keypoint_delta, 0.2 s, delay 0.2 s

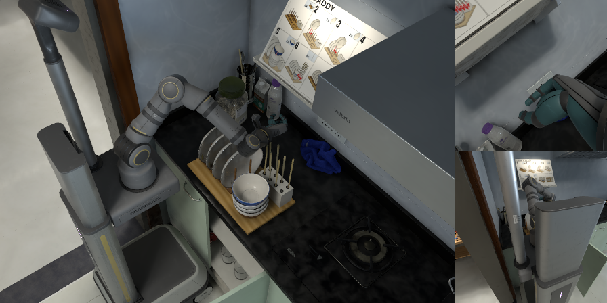R 187 1216 1178, 4 21 98, 99 16 -7, 6, tips 12 26 104, 13 52 106, 6 37 63. Base. Camera 2323, 0 77 64, 100 0 0

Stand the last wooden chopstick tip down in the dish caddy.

R514514615457501494466502503t500500500i500500500m500500500 B500500500
